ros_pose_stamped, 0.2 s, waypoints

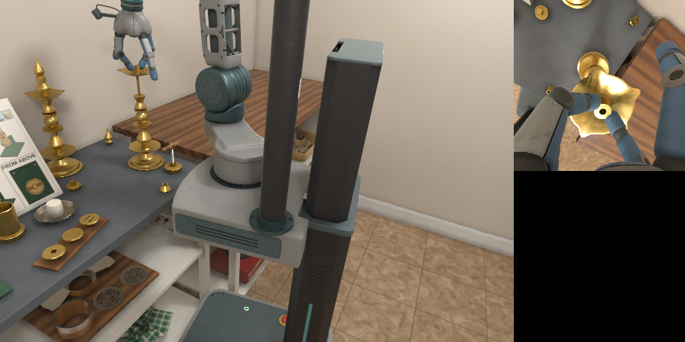R 493 -221 301, 11 -4 -99, -38 -92 0, 15, tips 0 -11 157, 97 0 156, 0 23 157, -98 0 156. Base. Camera -184 729 579, 24 -84 -49, -95 -30 6
pose: {position: {x: 0.4934, y: -0.2213, z: 0.3006}, orientation: {x: 0.979, y: -0.194, z: 0.060, w: 0.011}}
gripper: {position: 0.0148}
thumb: {thumb_x: 0.0000, thumb_y: -0.0108, thumb_z: 0.1566}
index: {index_x: 0.0970, index_y: 0.0000, index_z: 0.1557}
middle: {middle_x: 0.0000, middle_y: 0.0230, middle_z: 0.1567}
ring: {ring_x: -0.0977, ring_y: 0.0000, ring_z: 0.1557}
base: {forward: 0.0000, left: 0.0000, turn_left: 0.000}

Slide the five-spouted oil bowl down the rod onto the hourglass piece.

pose: {position: {x: 0.4932, y: -0.2215, z: 0.2959}, orientation: {x: 0.979, y: -0.194, z: 0.061, w: 0.011}}
gripper: {position: 0.0002}
thumb: {thumb_x: 0.0000, thumb_y: 0.0049, thumb_z: 0.1471}
index: {index_x: 0.0974, index_y: 0.0000, index_z: 0.1558}
middle: {middle_x: 0.0000, middle_y: -0.0038, middle_z: 0.1409}
ring: {ring_x: -0.0976, ring_y: 0.0000, ring_z: 0.1558}
